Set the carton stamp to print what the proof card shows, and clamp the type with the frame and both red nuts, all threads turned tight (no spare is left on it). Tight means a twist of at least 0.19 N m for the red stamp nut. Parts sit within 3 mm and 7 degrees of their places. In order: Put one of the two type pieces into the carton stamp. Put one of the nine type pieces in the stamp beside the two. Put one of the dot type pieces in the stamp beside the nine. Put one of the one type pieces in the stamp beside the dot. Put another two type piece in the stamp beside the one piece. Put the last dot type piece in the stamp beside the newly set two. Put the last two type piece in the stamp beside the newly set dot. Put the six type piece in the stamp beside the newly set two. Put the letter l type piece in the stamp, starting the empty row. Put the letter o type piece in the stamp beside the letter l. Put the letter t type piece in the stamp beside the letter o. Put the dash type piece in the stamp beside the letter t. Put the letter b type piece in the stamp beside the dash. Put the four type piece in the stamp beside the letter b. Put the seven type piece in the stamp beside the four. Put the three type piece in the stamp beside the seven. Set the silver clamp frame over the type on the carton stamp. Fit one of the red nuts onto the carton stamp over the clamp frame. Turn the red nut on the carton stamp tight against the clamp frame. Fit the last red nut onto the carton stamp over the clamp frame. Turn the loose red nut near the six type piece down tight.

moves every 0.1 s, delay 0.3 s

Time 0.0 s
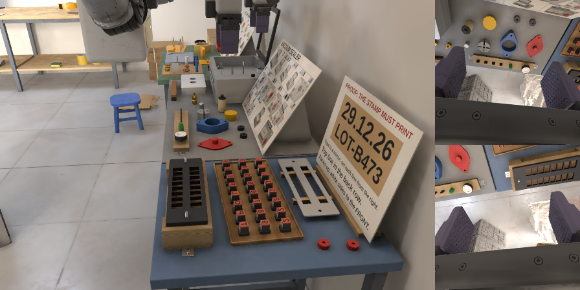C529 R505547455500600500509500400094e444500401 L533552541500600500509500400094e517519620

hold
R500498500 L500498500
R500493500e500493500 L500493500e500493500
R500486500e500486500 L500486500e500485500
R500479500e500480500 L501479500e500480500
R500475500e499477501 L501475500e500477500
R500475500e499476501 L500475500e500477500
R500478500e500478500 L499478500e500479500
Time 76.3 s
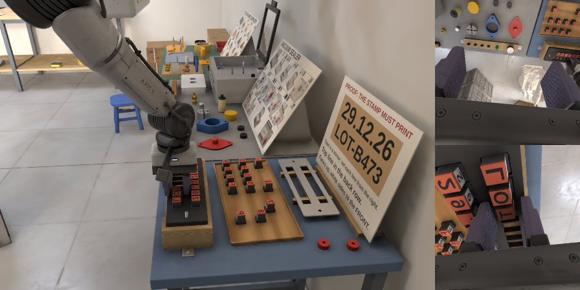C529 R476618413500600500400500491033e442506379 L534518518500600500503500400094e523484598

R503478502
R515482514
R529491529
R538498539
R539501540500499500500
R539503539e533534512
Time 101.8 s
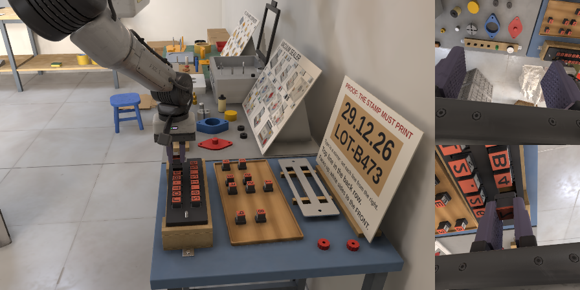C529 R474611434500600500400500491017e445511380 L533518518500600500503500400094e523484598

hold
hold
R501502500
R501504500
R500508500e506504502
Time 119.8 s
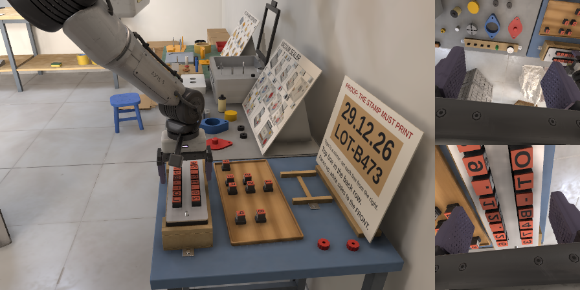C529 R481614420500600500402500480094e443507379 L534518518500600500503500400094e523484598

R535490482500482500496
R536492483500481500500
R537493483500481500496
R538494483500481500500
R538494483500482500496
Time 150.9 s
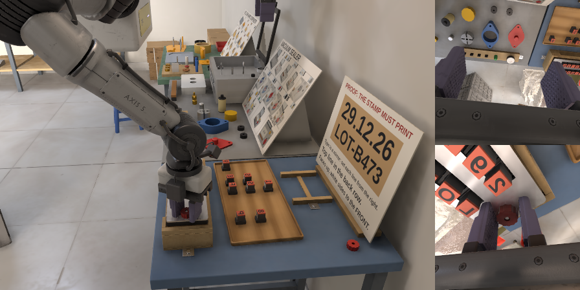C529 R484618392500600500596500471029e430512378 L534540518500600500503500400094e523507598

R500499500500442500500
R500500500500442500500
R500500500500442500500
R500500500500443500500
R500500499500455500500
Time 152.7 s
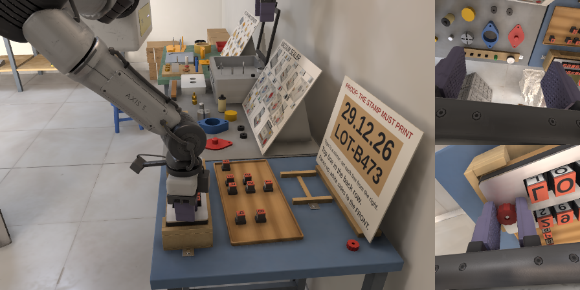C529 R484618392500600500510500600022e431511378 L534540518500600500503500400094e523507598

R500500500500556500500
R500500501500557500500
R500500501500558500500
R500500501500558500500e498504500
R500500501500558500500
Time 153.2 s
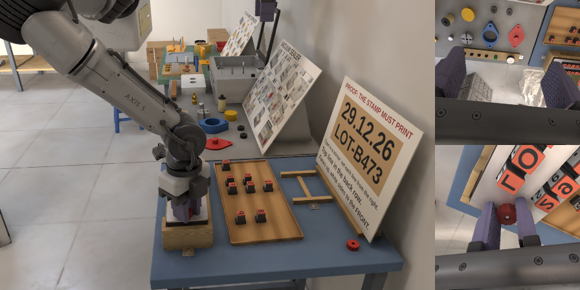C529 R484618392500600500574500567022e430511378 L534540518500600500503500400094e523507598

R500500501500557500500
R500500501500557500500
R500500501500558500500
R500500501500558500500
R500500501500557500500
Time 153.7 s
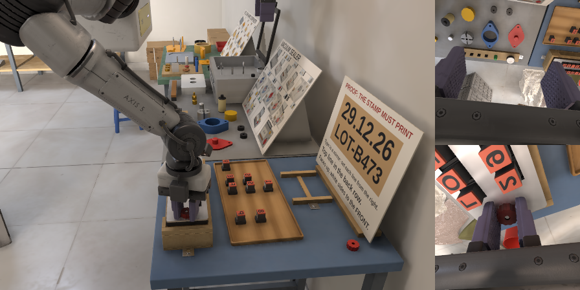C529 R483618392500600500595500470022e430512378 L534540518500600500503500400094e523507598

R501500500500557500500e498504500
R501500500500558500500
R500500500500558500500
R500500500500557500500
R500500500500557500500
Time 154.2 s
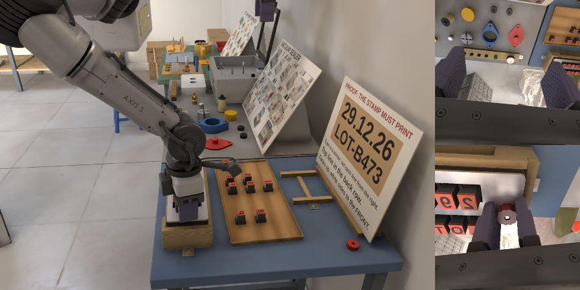C529 R484618392500600500521500402022e429512378 L534540518500600500503500400094e523507598

R500500500500558500500
R500500500500558500500
R500500500500557500500e498504500
R500500500500558500500
R500500500500558500500
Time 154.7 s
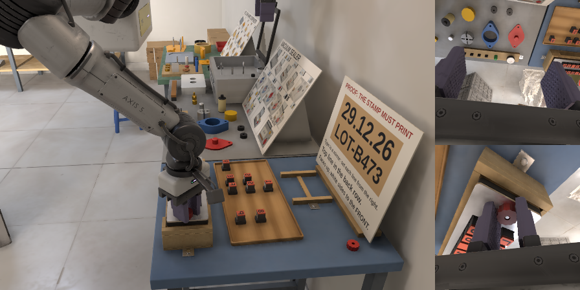C529 R484618392500600500426500433022e429513378 L534540518500600500503500400094e523507598

R500500500500558500500
R500500500500558500500
R499500500500557500500
R499500500500545500500
R499500500500523500500
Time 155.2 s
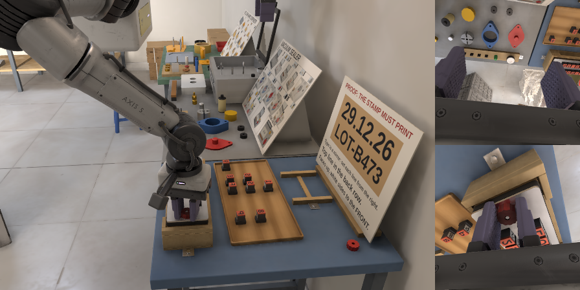C529 R484619392500600500405500530022e428513378 L534540518500600500503500400094e523507598

hold
hold
R500500500500500500510
R500500500500500500507
hold
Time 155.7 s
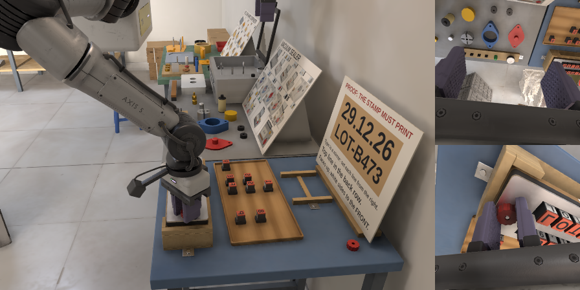C529 R484619392500600500432500573022e428513378 L534540518500600500503500400094e523507598

hold
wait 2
R500500500500496500500
R500500500500477500500e498502500
R500500500500456500500
R500500500500445500500
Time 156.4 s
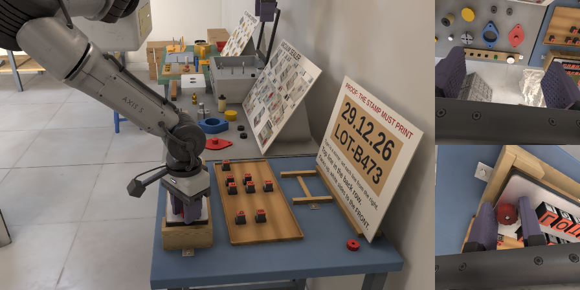C529 R484619392500600500432500573029e428514378 L534540518500600500503500400094e523507598

R500500500500443500500
R500500500500442500500
R500500500500442500500
R500500500500442501500
R500500500500442500500e500502500
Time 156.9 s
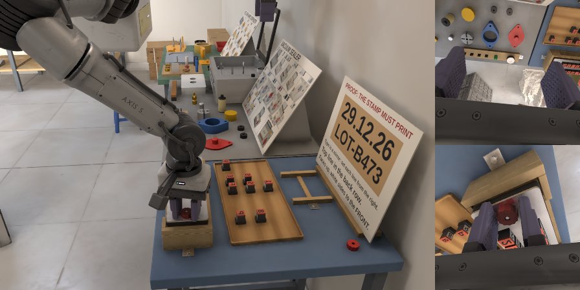C529 R484619392500600500400500509029e428513378 L534540518500600500503500400094e523507598

R500500500500442500500
R500500500500443500500
R500500500500443500500
R501500500500442500500
R500500500500443500500
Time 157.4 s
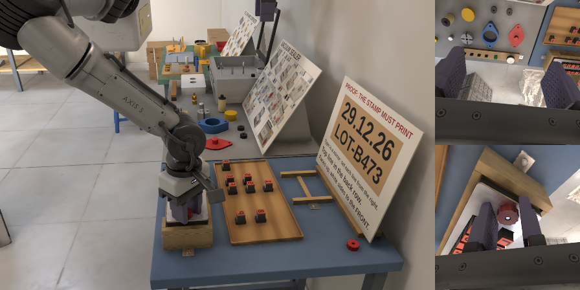C529 R484619392500600500443500418029e428513378 L534540518500600500503500400094e523507598

R500500500500443500500
R500500499500442500500e499501500
R500500500500442500500
R500500500500443500500
R499500500500443500500
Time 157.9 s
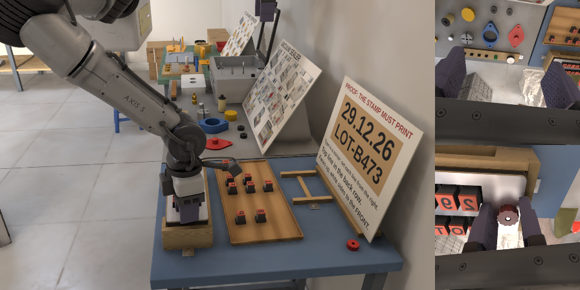C529 R484619392500600500542500409029e430512378 L534540518500600500503500400094e523507598

R500500500500443500500
R500500500500442500500
R500500500500442500500
R500500500500443500500e500501500
R500500500500443500500
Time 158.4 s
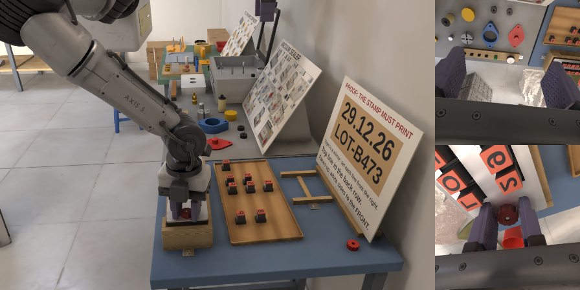C529 R484619392500600500600500491029e430512378 L534540518500600500503500400094e523507598

R500500500500443500500
R500500500500442500500
R500500500500446500500
R500499500500466500500
R500500500500487500500
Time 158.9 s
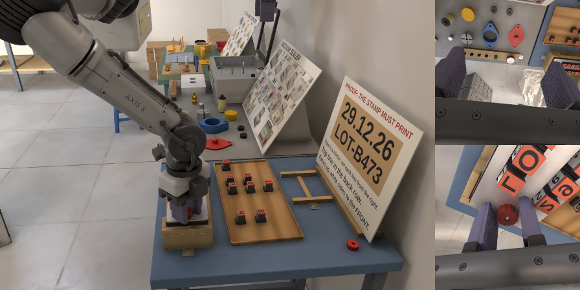C529 R484619392500600500558500582029e431511378 L534540518500600500503500400094e523507598

hold
hold
R500500500500500500471
hold
hold
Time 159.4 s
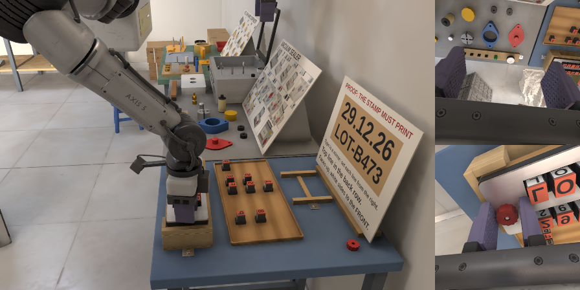C529 R484619392500600500510500600029e431511378 L534540518500600500503500400094e523507598

hold
hold
hold
R500500500500504500500
R500500500500523500500
R500500500500543500500e498503500
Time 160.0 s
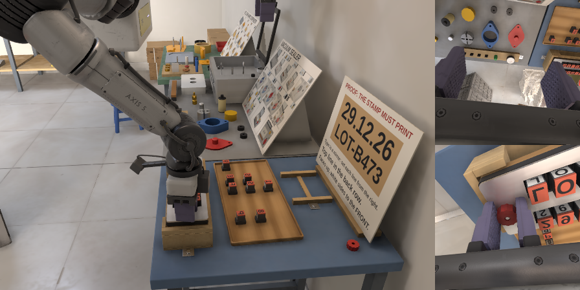C529 R484619392500600500510500600022e431511378 L534540518500600500503500400094e523507598

R500500500500553500500
R500500500500555500500
R500500500500556500500
R500500500500556500500
R500500500500556500500
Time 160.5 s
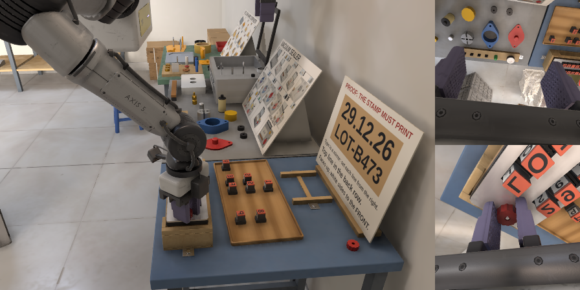C529 R484619392500600500565500576022e431511378 L534540518500600500503500400094e523507598

R500500500500556500500e498504500
R500500500500556500500
R500500500500556500500
R500500500500556500500
R500500500500555500500
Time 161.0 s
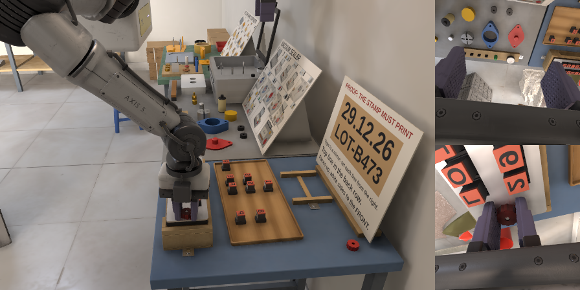C529 R484619392500600500599500484022e430512378 L534540518500600500503500400094e523507598

R500500500500555500500
R500500500500556500500
R500500500500556500500e497503500
R500500500500556500500
R500500500500556500500
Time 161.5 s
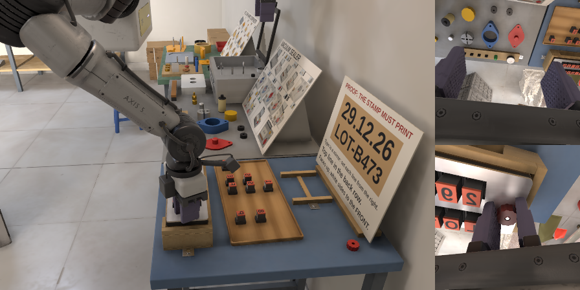C529 R484619392500600500539500408022e430512378 L534540518500600500503500400094e523507598

R500500500500557500500
R500500500500557500500
R500500500500557500500
R501500500500558500500
R501500501500558500500e498504500
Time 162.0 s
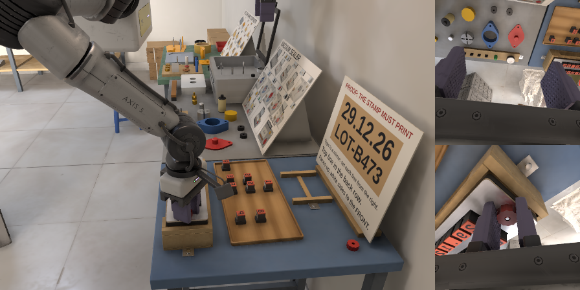C529 R483619392500600500444500417023e429513378 L534540518500600500503500400094e523507598

R501500501500558500500
R501500501500554500500
R501500501500535500500
hold
R501500500500504500500
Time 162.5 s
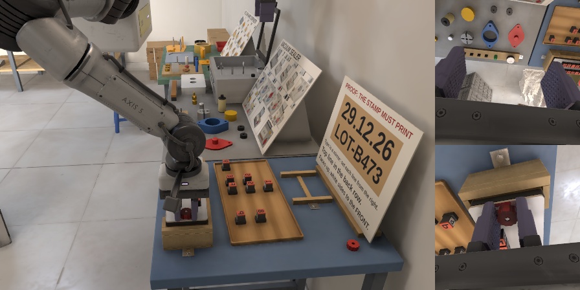C529 R483619392500600500400500504024e428514378 L533540518500600500503500400094e523507598

hold
R501500500500504500500
R501500500500516500500
R501500500500527500500
R501500500500522500500
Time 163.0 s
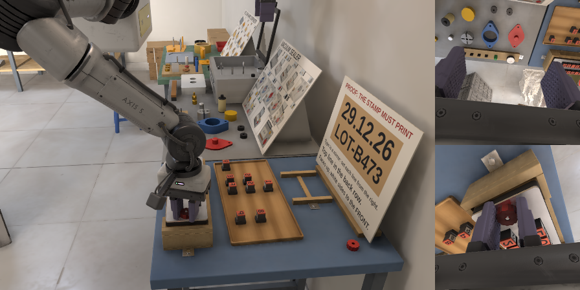C529 R483619392500600500403500524023e428514378 L533540518500600500503500400094e523507598

hold
hold
hold
R501500500500501500510
R501500500500501500505
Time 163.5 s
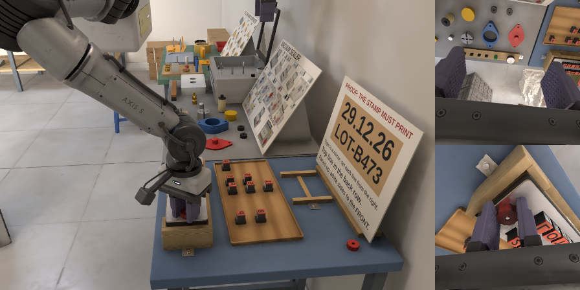C529 R483619392500600500412500548024e428514378 L534540518500600500503500400094e523507598

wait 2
R500494500
R499482500
R499480499
R499489499
R500498500
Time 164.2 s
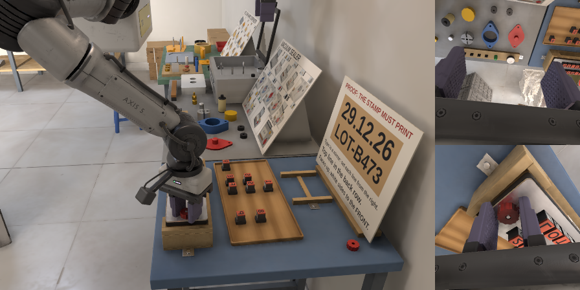C529 R484618392500600500413500549029e428513378 L534540518500600500503500400094e523507598

hold
hold
R500500500500477500540e499503500
R500500500500454500540
R500500500500443499540
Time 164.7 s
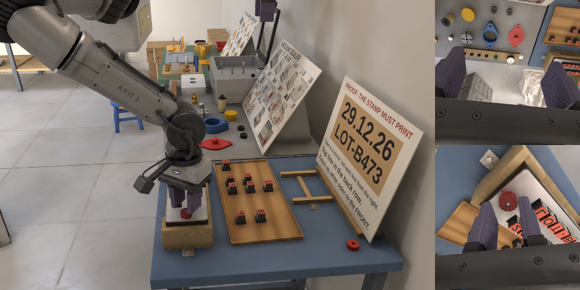C529 R484613392500600500413500549029e425511379 L534540518500600500503500400094e523507598

R500500500500443500540
R500500500500443500540
R500500500500443500536
R500500500500442500500e500500500
R500500500500442500500
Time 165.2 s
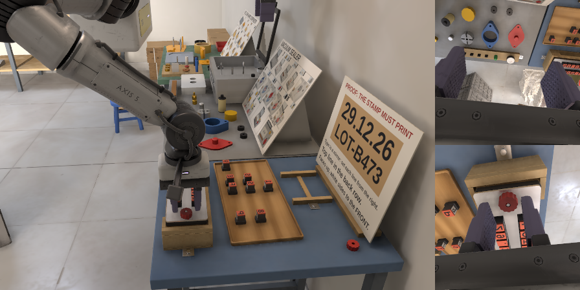C529 R484613392500600500403500478039e425511379 L534540518500600500503500400094e523507598

R500500500500443500500
R500500500500443501500
R500500500500443501500
R503500500500445500500e502503500
R516499498500457500500
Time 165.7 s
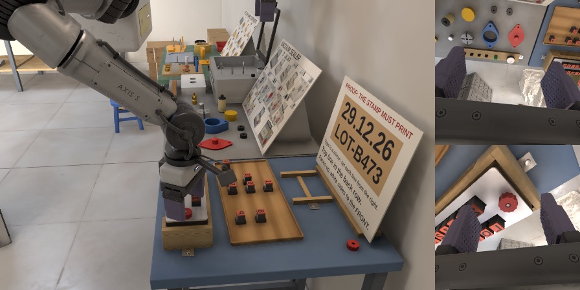C529 R483613392500600500471500404075e426510379 L534540518500600500503500400094e523507598

R530498495500471500500
R540500494500479500500
R542502493500480500500
R542505494500480500500
R541506494500481500500
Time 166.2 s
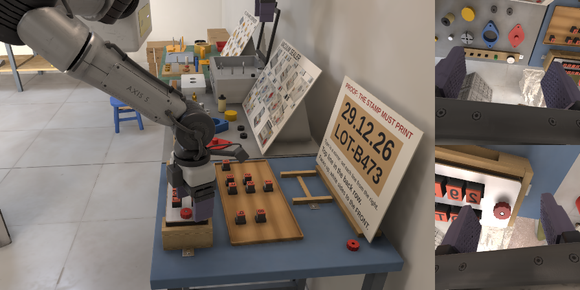C529 R490612391500600500551500414075e429512378 L533540518500600500503500400094e523507598

R542507494500481500500
R542507495500480500500
R542508496500480499500
R541509496500480499500
R541509496500480500500e535519511
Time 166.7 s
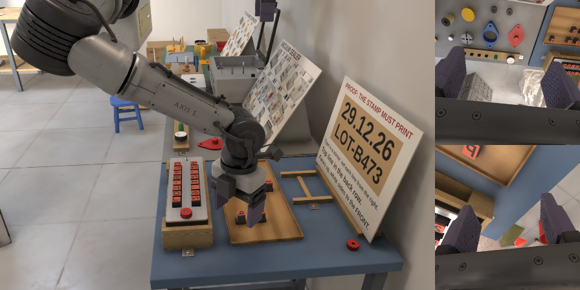C529 R512615388499600500578501438075e444524379 L534540518500600500503500400094e523507598

R541509497499481500500
R541510498499481499500
R540512499500480499500
R540512499500480500500
R541512499499481500500
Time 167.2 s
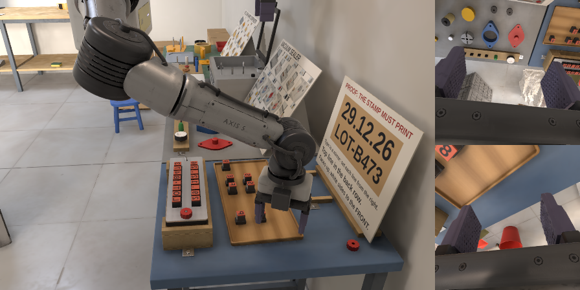C529 R534619386499600500595501470075e461535384 L534540518500600500503500400094e523506598

R541512500499485499500
R539512500499489499500
R533512501499494500500
R526509501
R515505500
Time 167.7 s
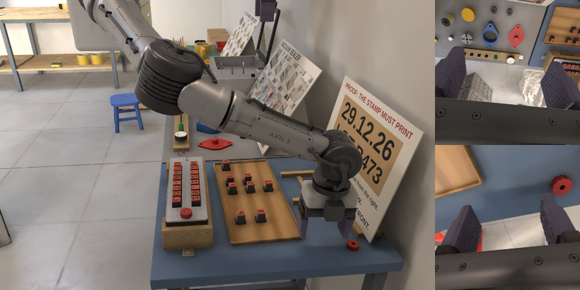C529 R555625385500600501600500503075e481547395 L534540518500600500503500400094e523507598

hold
hold
hold
hold
hold
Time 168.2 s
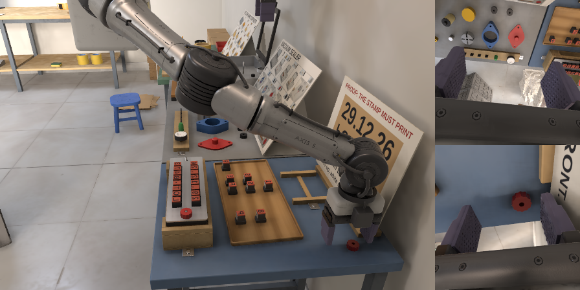C529 R566629386500600500600500508075e494552408 L534540518500600500503500400094e523507598

R500512499
R501521499
R501518501
hold
hold
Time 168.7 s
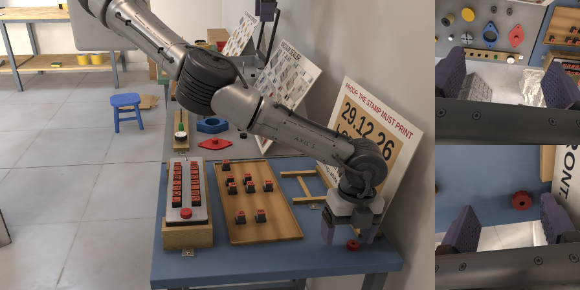C529 R566631385500600500600500508075e495553409 L534540518500600500503500400094e523507598

hold
hold
hold
R500500500500499500460
R500500500500499500460
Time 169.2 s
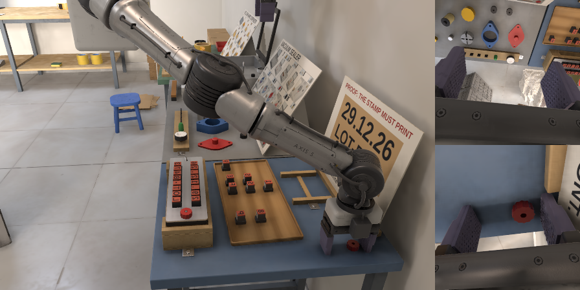C529 R566635385500600500600500508075e497556413 L534540518500600500503500400094e523507598

R500500500500500500460
R500500500500500500460
R500500500500500500460
R500500500500500500460
R500500500500500500460
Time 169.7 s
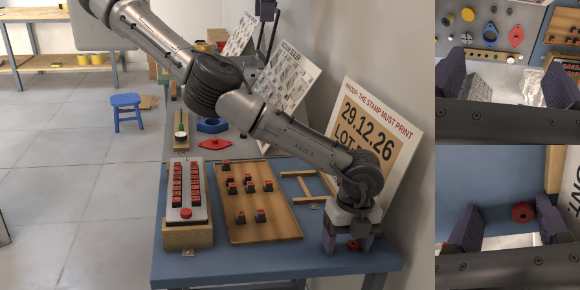C529 R567635385500600500600500509060e497556413 L534540518500600500503500400094e523507598

R500500500500500500466
hold
hold
hold
hold
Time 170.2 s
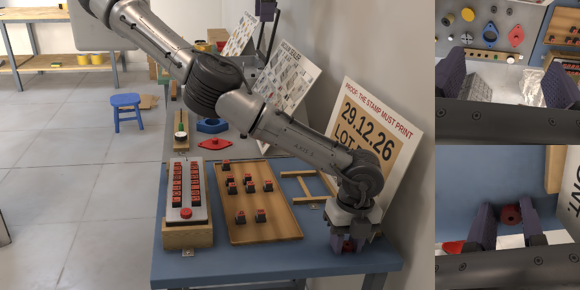C529 R567635385500600500600500509027e497556413 L534540518500600500503500400094e523507598

R500492500
R500478500e489484479
R499475499e489482478
R499485499
hold
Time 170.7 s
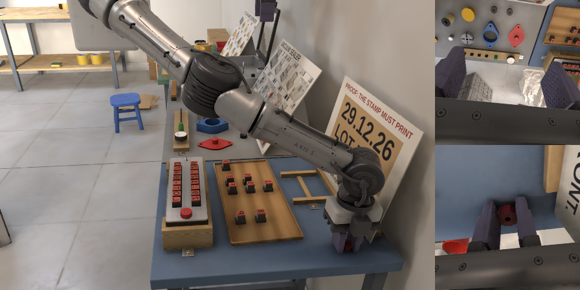C529 R567633386500600500600500509022e497555412 L534540518500600500503500400094e523507598

hold
hold
R500498499 L500498500
R500491499e500492500 L500491500e500491500
R500483500e500483500 L500482500e500482500
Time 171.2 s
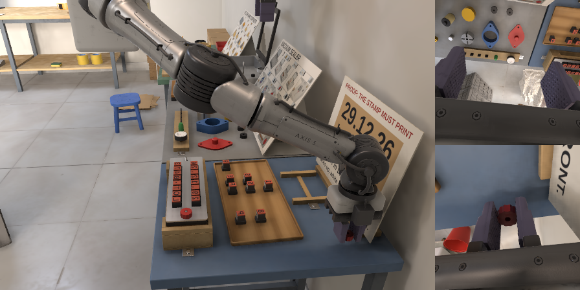C529 R566628386500600500600500509022e494550406 L534540518500600500503500400094e523507598

R501476500e499477499 L501476500e500476500
R500474500e498477497 L500475500e500477499
R499475499e499477498 L500476500e500478500
R499479499e500478500 L499479500e500478500
R501484500e502481503 L500484500e500481500
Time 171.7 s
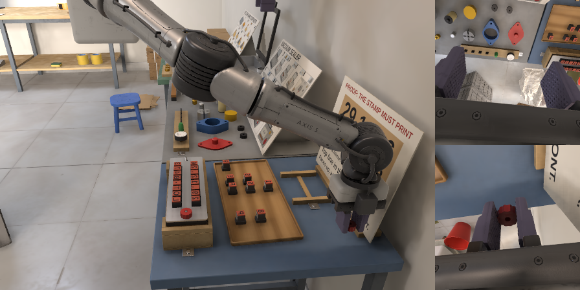C529 R567620386500600500600500509022e493544406 L534532518500600500503500400094e523500598

R501492501e503489504 L500492500e500489500
Re501496503 L500498500
hold
hold
hold
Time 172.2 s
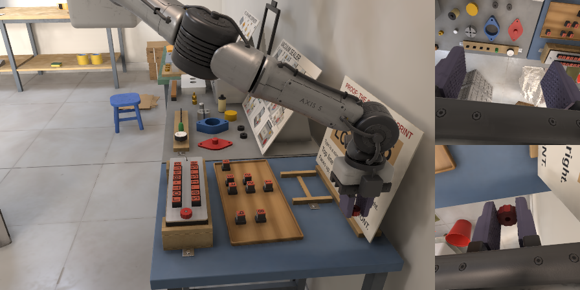C529 R567611385500600500600500509022e494534406 L534524518500600500503500400094e523490598

R489498507
R477497516
R468497519
R467497521501499500500
R468497523501493500500
